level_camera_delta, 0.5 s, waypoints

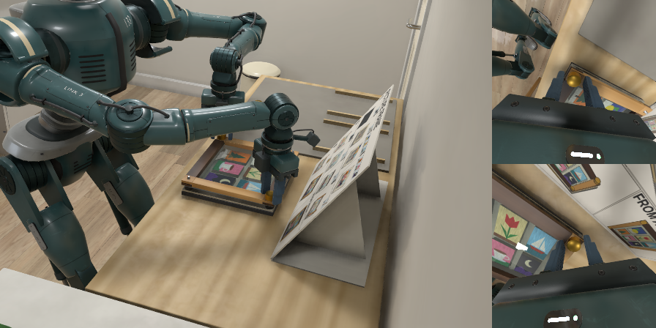R 103 650 985, 0 100 4, 53 3 -85, 36. L -20 651 1263, 1 100 0, 100 -1 -3, 36. Base. Camera 1504, 4 51 86, 100 -7 0

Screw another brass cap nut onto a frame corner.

R464435480500441500504 L532467533500432500504 B500500500
